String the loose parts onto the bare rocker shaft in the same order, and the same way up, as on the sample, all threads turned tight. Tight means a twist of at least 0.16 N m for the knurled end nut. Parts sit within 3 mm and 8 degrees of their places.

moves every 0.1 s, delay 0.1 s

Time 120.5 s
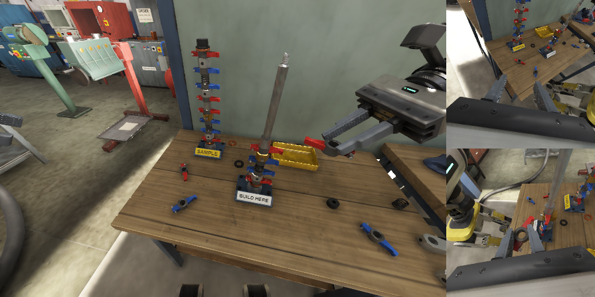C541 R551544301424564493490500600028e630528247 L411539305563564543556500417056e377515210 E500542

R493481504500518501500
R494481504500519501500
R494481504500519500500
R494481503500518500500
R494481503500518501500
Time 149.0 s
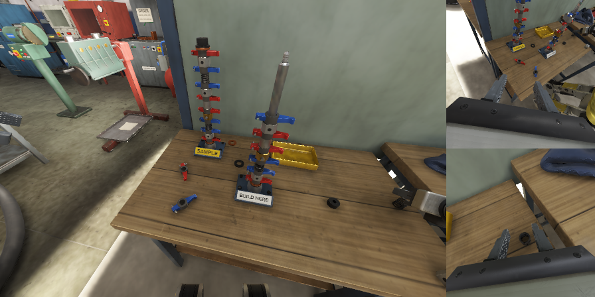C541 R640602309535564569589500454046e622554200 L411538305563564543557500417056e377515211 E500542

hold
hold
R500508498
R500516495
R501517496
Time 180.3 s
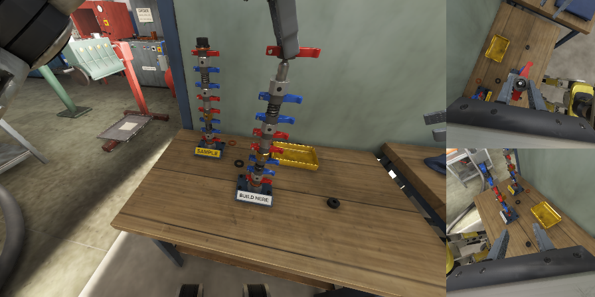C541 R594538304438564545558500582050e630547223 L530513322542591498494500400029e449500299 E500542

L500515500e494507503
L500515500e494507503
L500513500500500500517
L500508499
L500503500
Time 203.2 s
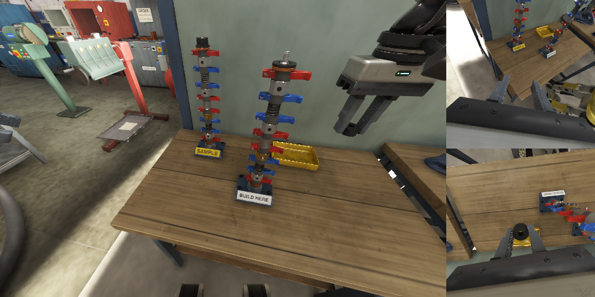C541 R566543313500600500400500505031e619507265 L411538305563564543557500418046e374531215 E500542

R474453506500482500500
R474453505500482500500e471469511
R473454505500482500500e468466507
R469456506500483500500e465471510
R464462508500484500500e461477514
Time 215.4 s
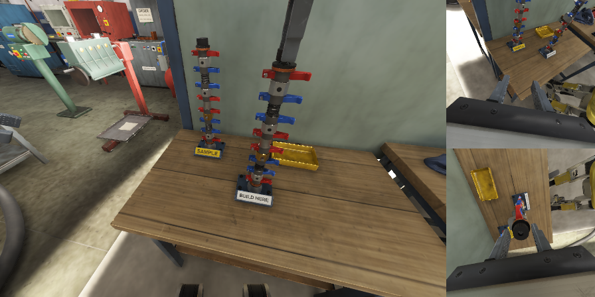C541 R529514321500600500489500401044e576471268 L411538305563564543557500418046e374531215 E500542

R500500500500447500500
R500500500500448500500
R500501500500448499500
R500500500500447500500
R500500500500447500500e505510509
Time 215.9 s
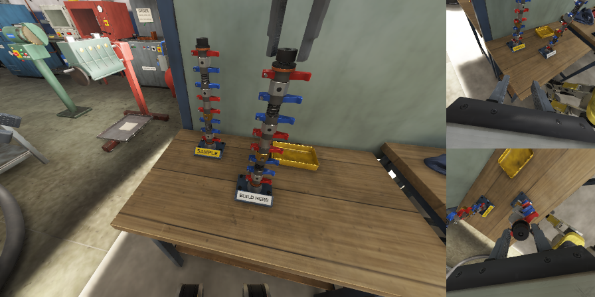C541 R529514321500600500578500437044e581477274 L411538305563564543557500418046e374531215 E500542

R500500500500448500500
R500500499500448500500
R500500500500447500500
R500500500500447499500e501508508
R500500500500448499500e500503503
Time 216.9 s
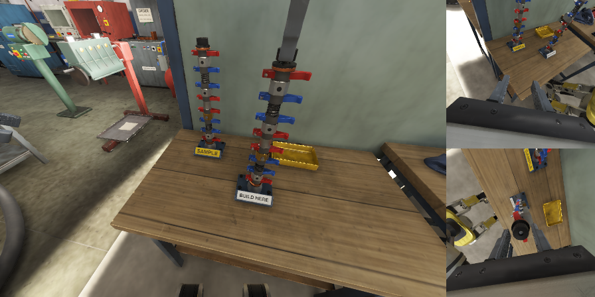C541 R529514321500600500525500597044e583484281 L411538305563564543557500418046e374531215 E500542

R500500500500448500500e499498499
R500500500500448499500e500501501
R500500500500447499500e500501501
R500500500500447500500e500501501
R500500500500447500500e500500500
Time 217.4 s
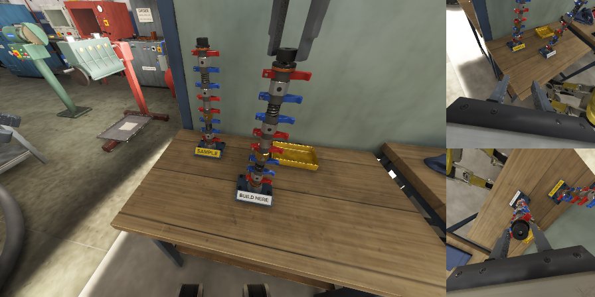C541 R529514321500600500432500573044e583484281 L411538306563564543557500418046e374531215 E500542

R500500500500447500500e499499499
R500500500500451499500e499499500
R500500500500470499500
R500500500500490500500
hold
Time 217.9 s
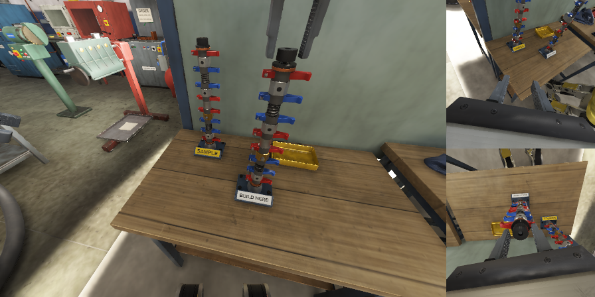C541 R529514321500600500400500505044e583484281 L411538306563564543557500418046e374531215 E500542

R500500500500500500460
R500500500500500500460
R500500500500500500470
hold
R500500500500504500500
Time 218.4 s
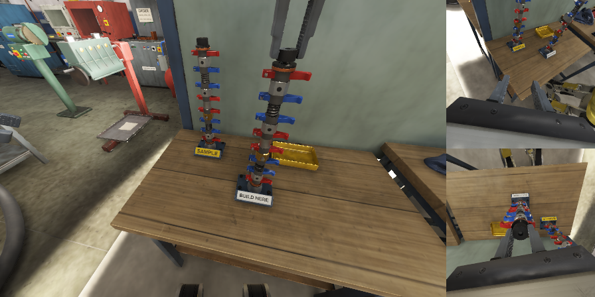C541 R529514321500600500400500505030e584484281 L411538305563564543557500418046e374531215 E500542

R500500500500522500500
R500500500500542500500e497491492
R500500500500552500500
R500500500500553501500e496489489
R500500500500553501500
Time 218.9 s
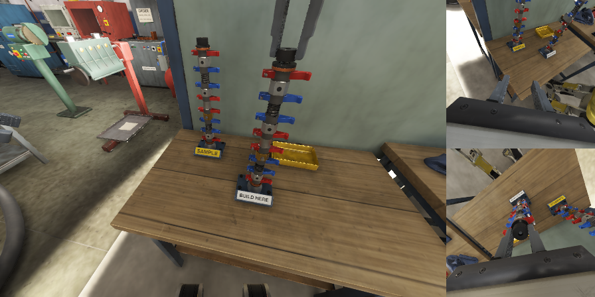C541 R529514321500600500422500563030e582481278 L411538305563564543557500418046e374531215 E500542

R500500500500553500500
R500500500500553500500e495489489
R500500500500553501500
R500500500501553500500
R500500500501553500500e491488488
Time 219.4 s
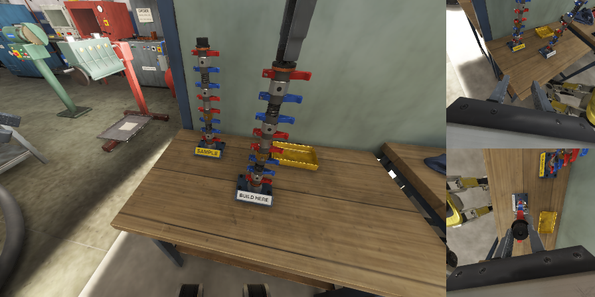C541 R529514321500600500512500599030e580475273 L411538306563564543557500418046e374531215 E500542

R500500501501553500500e493491490
R500500501501553500500e497496496
R500500501501553500500e500499499
R500500501501553500500e501501501
R500500501501553500500
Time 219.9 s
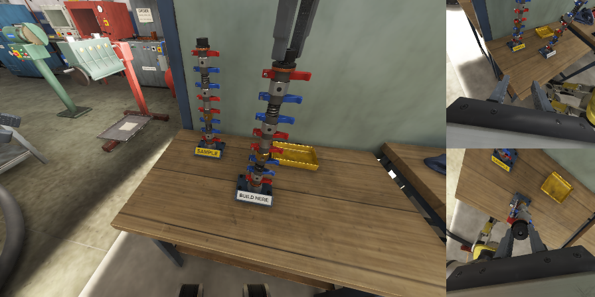C541 R529515321500600499590500543030e577472269 L411538306563564543557500418046e374531215 E500542

R500500501501553500500e499499498
R500500501501553500500e502501501
R500500501500553500500e502502502
R500500501501553500500e501500500
R501500501501553500500e501500499
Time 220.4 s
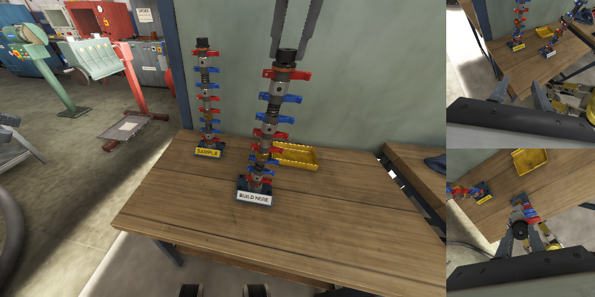C541 R529514321500600499585500447030e577472269 L411538306563564543557500418046e374531215 E500542

R501500501500553500500e500500499
R501500501500553500500e500499499
R501500501501553500500e500499499
R501500501501553500500
R501500500501553500500
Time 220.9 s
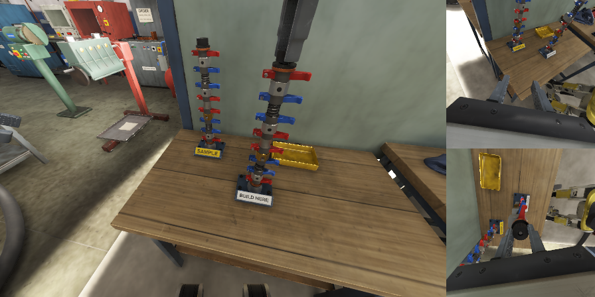C541 R529515321500600499501499400030e577472269 L411538306563564543557500418046e374531215 E500542

R501500500501550500500
R501500500501531500500
R501500500501511500500
hold
hold
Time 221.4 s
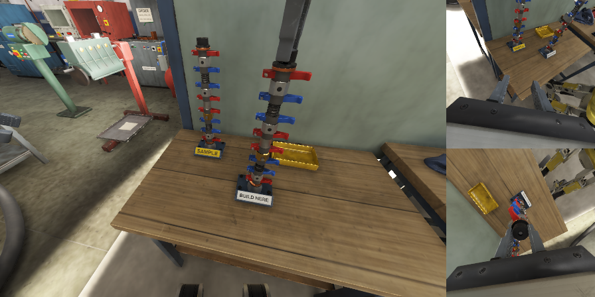C541 R529515321500600500446500416030e574469265 L411538305563564543557500418046e374531215 E500542

R501500500500500500514
R501500500500496500500
R501500500500477500500
R500500500500457500500
R500500500500449499500
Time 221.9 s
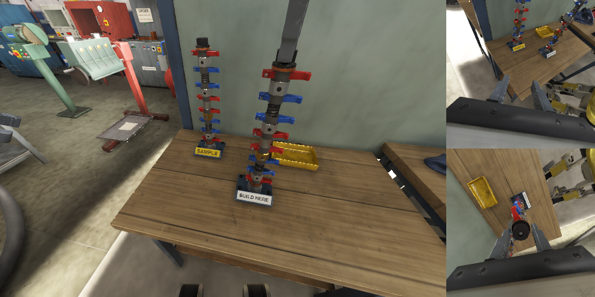C541 R529515321500600499467499405044e575470267 L411538305563564543557500418046e374531215 E500542

R500500500501448500500
R499500500500447500500
R500500500500447500500e506509510
R500500500500447500500
R500500500500447500500
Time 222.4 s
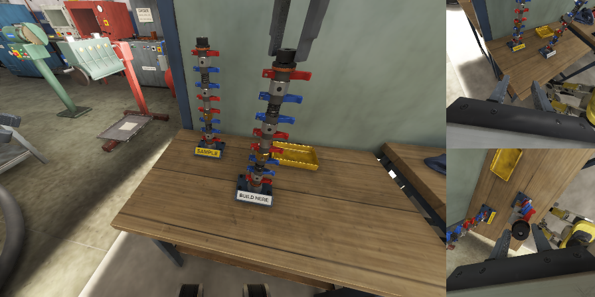C541 R529514321500600500562500421044e580475273 L411538305563564543557500418046e374531215 E500542

R500501500500447499500
R500501500500447499500
R500500500500447500500e503509508
R500500500500447500500
R500500500500447500500
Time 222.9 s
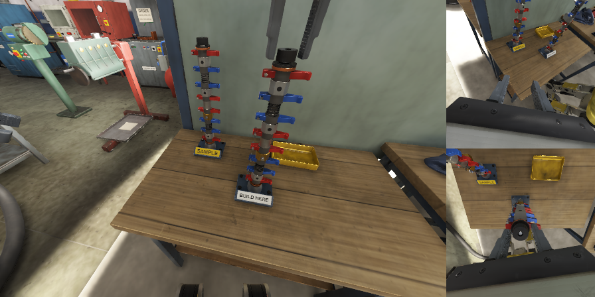C541 R530514321500600500599500511044e583481278 L411538305563564543557500418046e374531215 E500542

R500500500500447500500e501505505
R500500500500448500500e500501501
R499500500500448499500e499498499
R500500500500447499500e500500501
R500500500500447500500e500500500
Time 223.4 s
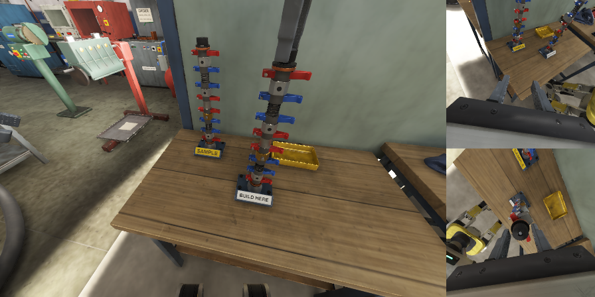C541 R529515321500600500545500589044e583484280 L411538306563564543557500418046e374531215 E500542

R500500500499447500500e500500500
R500500500500447500500e500499500
R500500500500447500500e500501501
R500500500500447500500e500501500
R500500500500447500500e499499499
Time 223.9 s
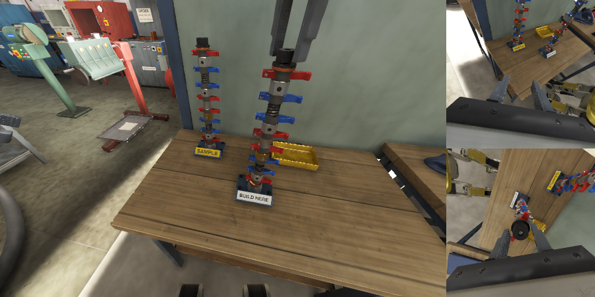C541 R529514321500600500448500586044e584484281 L411538305563564543557500418046e374531215 E500542

R500500500500447499500e500499500
R500500500500447499500e500500501
R500500500500450500500e500501501
R500500500500469500500
R500500500
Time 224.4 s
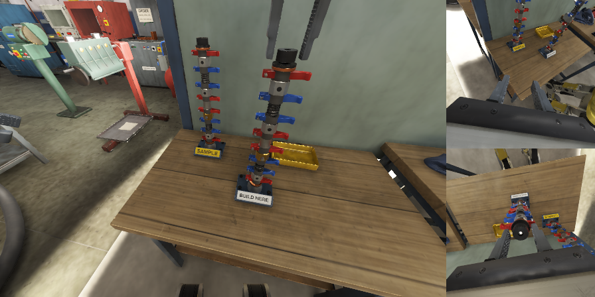C541 R529514321500600500400500508044e584484281 L411538305563564543557500418046e374531215 E500542

R500500500500499500500
R500500500500500500460
R500500500500500500460
R500500500500500500467
hold
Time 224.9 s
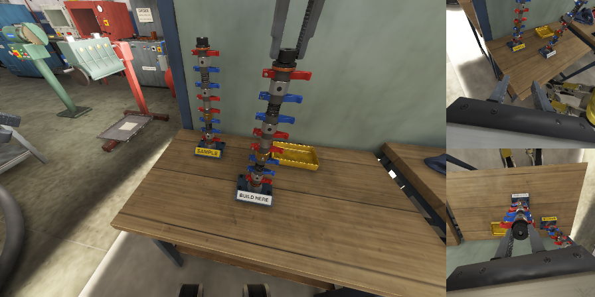C541 R529514321500600500400500505030e584484281 L411538305563564543557500418046e374531215 E500542

R500500500500504500500
R500500500500522500500
R500500500500542500500e497490492
R500500500500551500500
R500500500500553500500
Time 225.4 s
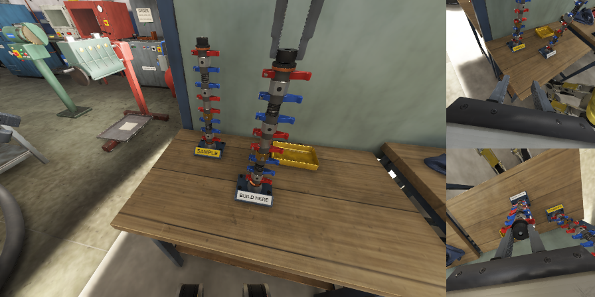C541 R529515321500600500411500546030e583482279 L411538306563564543557500418046e374531215 E500542

R500500500500553501500e496489489
R500500500500553501500
R500500500500553500500
R500500500500553500500e494489489
R500500500501553500500
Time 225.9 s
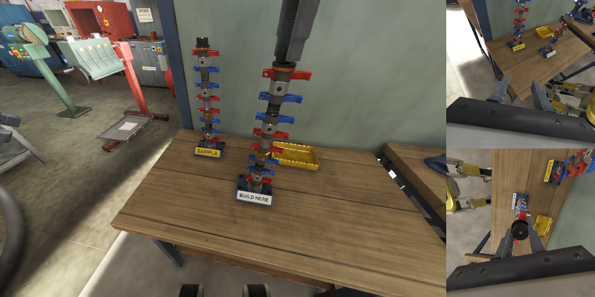C541 R529515321500600500491501600030e581477274 L411538305563564543557500418046e374531215 E500542

R500500500501553500500
R500500500501553500500
R500500501501553500500e497496495
R500500501501553500500e500499498
R500500501501553500500e500499499
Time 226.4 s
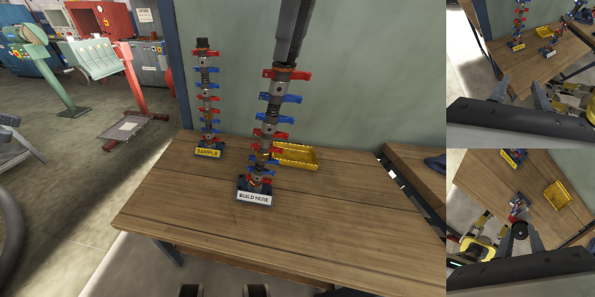C541 R529515321500600499579500561030e577472270 L411538306563564543557500418046e374531215 E500542

R500500501501553500500e500499498
R500500501501553500500e500500499
R500500501501553500500e501501500
R500500501501553500500e500499499
R500500501501553500500e499498498
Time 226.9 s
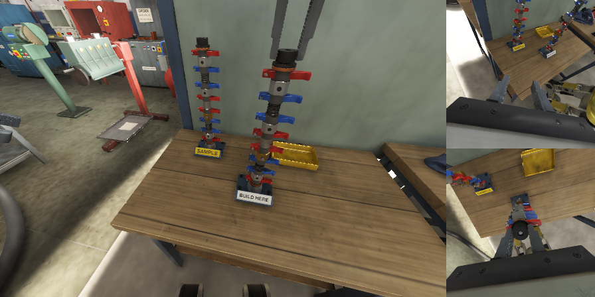C541 R529515321500600499594500466030e577472269 L411538305563564543557500418046e374531215 E500542

R501500501501553500500e501500500
R501500501501553500500e502501501
R501500501501553500500e499499499
R501500501501554500500e499499498
R501500501501554500500
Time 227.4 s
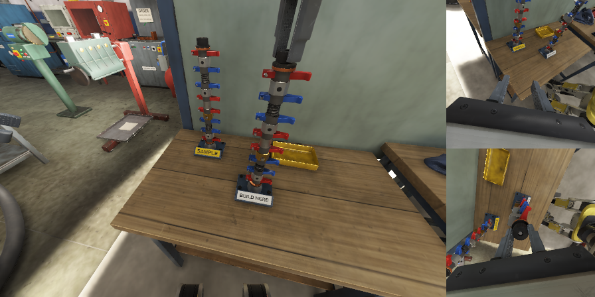C541 R529515321500600499521499402030e577472269 L411538305563564543557500418046e374531215 E500542

R501500500501553500500
R501500500501549500500
R501500500501531500500
hold
hold
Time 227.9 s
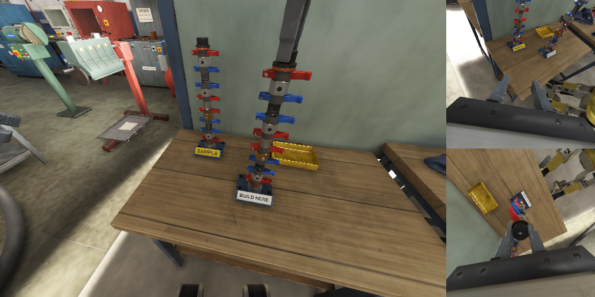C541 R529515321500600500446500416030e574469266 L411538305563564543557500418046e374531215 E500542

hold
R501500500500500500514
R501500500500496500500
R500500500501477499500
R500500500501457499500
R500500500500449500500
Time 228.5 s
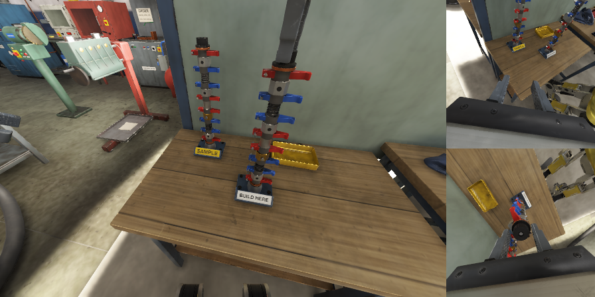C541 R529515321500600500459500409044e575470266 L411538305563564543557500418046e374531215 E500542

R500500500499447500500
R500500500500447500500
R500500500500447500500
R500500500500447499500e505509510
R500500501500447500500
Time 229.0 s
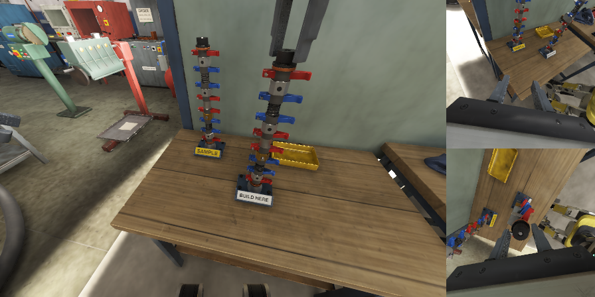C541 R529515321500600500554500416044e581476273 L411538305563564543557500418046e374531215 E500542

R500501500500447500500
R500501500500448500500
R500500500500448500500e502508508
R500500500500447500500
R500500500500447499500
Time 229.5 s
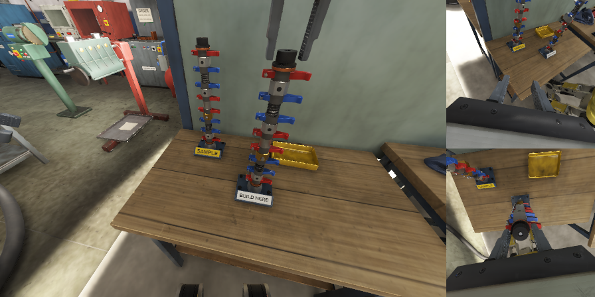C541 R529515321500600500600500500044e583481278 L411538305563564543557500418046e374531215 E500542

R500500500500447499500e500504504
R499500500500447500500e500501501
R499500499500447500500e500499500
R500500500500447500500e500500500
R500500500500447500500e500499499
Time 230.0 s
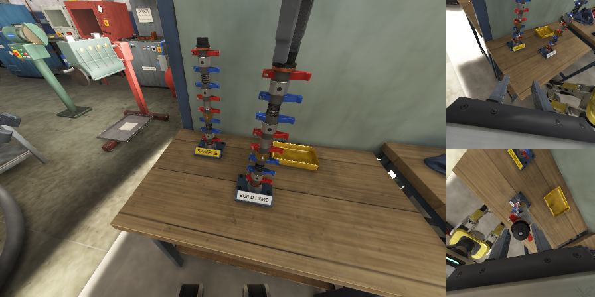C541 R529515321500600500553500585044e584484281 L411538306563564543557500418046e374531215 E500542

R500500500500447500500e500501501
R500500500500447500500e500500501
R501500500500447500500e500499499
R500500500500447500500e500500500
R500500500500447499500e499500501
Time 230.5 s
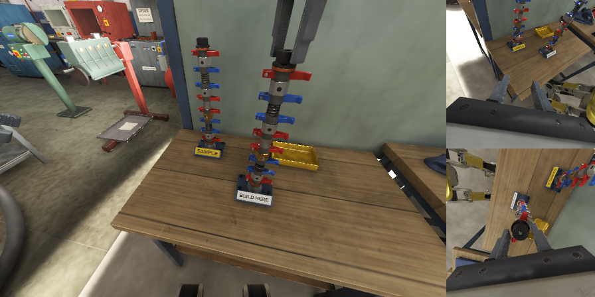C541 R529515321500600500457500590044e584484280 L411538305563564543557500418046e374531215 E500542

R500500501500447499500e499501502
R500500500500447500500e500501501
R500500500500451500500e500501500
R500500500500469500500
hold
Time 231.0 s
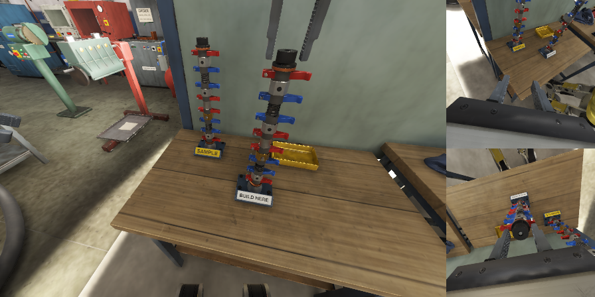C541 R529515321500600500401500514044e584484281 L411538305563564543557500418046e374531215 E500542

hold
R500500499500500500460
R500500500500500500460
R500500500500500500470
hold
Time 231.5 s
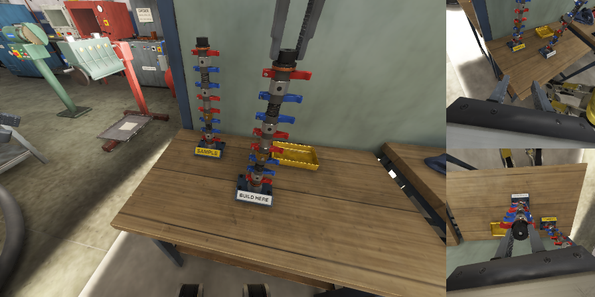C541 R529515321500600500400500504030e584485281 L411538305563564543557500418046e374531215 E500542

R500500500500504500500
R500500500500523500500
R500500500500543500500e497490492
R500500500500551500500
R500500500500553500500
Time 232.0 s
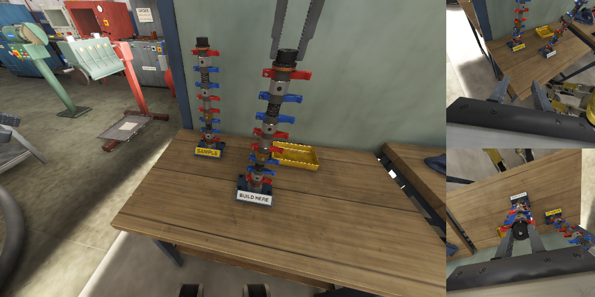C541 R529515321500600500407500537030e583483279 L411538305563564543557500418046e374531215 E500542

R500500500500553500500e496488489
R500500500500553500500
R500500500500553500500
R500500500500553500500e494489489
R500500500500553500500
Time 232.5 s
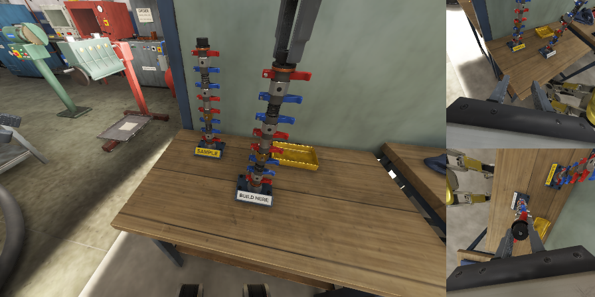C541 R529515321500600500481500598030e581477274 L411538306563564543557500418046e374531215 E500542

R500500500501553500500
R500500500501554500500
R500500500501554501500
R500500501501553500500e499499497
R500500501500553500500e501503502
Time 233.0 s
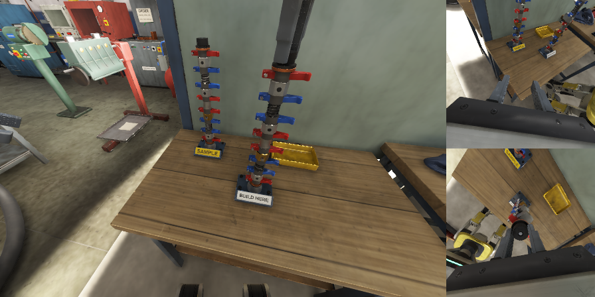C541 R529515321500600500574500568030e577472269 L411538305563564543557500418046e374531215 E500542

R500500501500553500500e501501501
R500500501500553500500e500499500
R500500500501553500500e500500499
R500500501501554500500e500500499
R500500501500554500500e500500500
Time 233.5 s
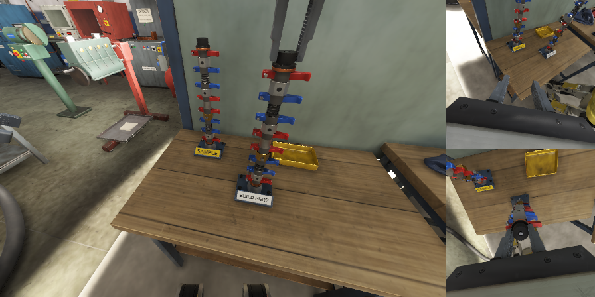C541 R529515321500600500597500474030e577472269 L411538305563564543557500418046e374531215 E500542

R500500501500553500500e501501501
R500500501501553500500e502501501
R500500500501551501500
R500500500500533501500e499499497
hold
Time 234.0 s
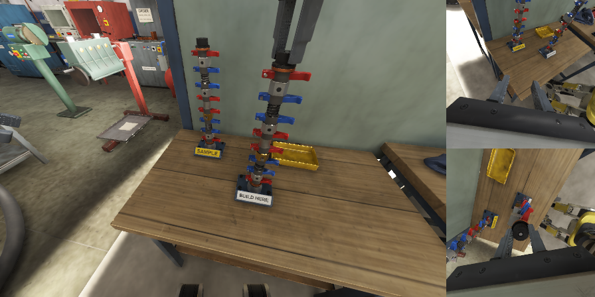C541 R529515321500600500532500405031e578472269 L411538306563564543557500418046e374531215 E500542

hold
hold
R500500500501522500500e501500501
R500500500501540500500
R500500500500530500500
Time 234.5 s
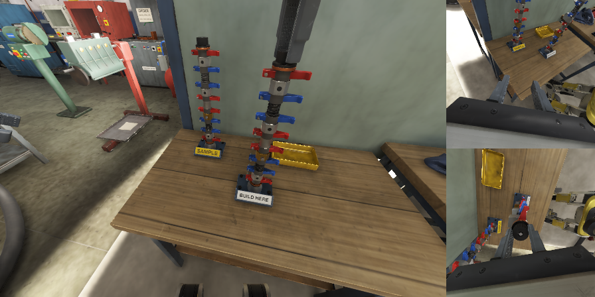C541 R529515321500600500511500401031e578472269 L411538306563564543557500418046e374531215 E500542

R499500501500512501500
hold
hold
R500500501501500500525
hold
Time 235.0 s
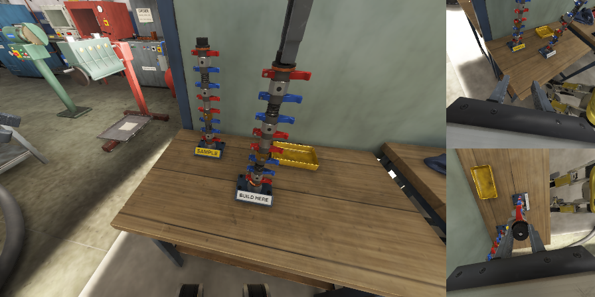C541 R529515321500600499484499401030e577471268 L411538306563564543557500418046e374531215 E500542

R500500500
hold
R500498499
R500488500
R501476498
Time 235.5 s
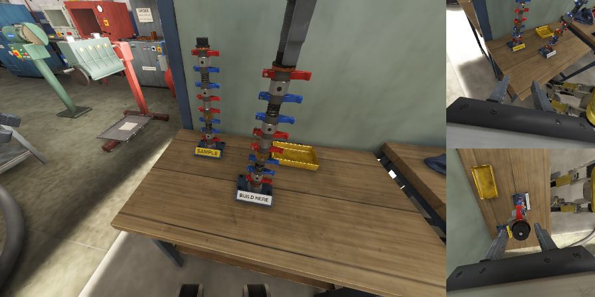C541 R529515321500600500484500401055e577471268 L411538305563564543557500418046e374531215 E500542

R504469488
R509469477
R514479464
R516492457
R514498464
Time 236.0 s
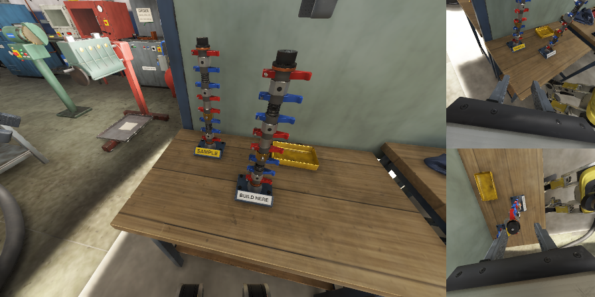C541 R533501312500600500484500401055e579468261 L411538305563564543557500418046e374531215 E500542

R509500476
R504501488e509503496
Re504502502
hold
R500500500
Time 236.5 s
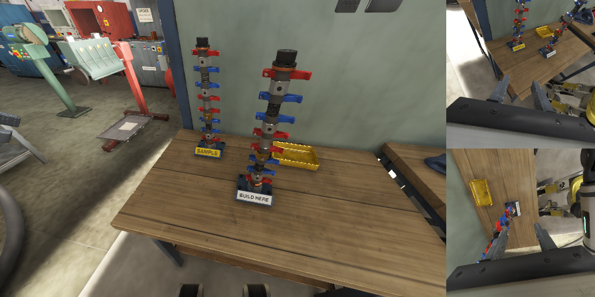C541 R537501300500600501484500401055e587468254 L411538305563564543557500417046e374531215 E500542

hold
hold
hold
hold
hold
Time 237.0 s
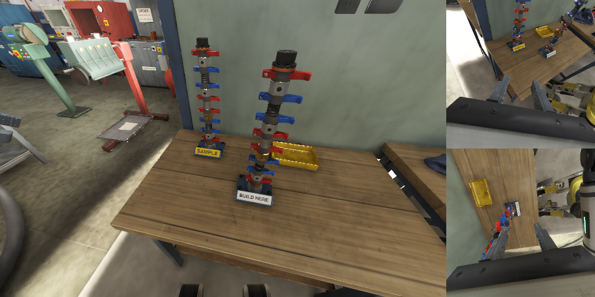C541 R537501300500600500484500401055e588469254 L411538305563564543557500418046e374531215 E500542

hold
hold
hold
hold
hold
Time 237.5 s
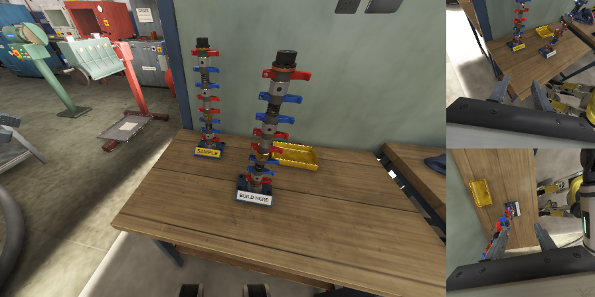C541 R537501300500600500484500401055e588469254 L411538305563564543557500418046e374531215 E500542

done
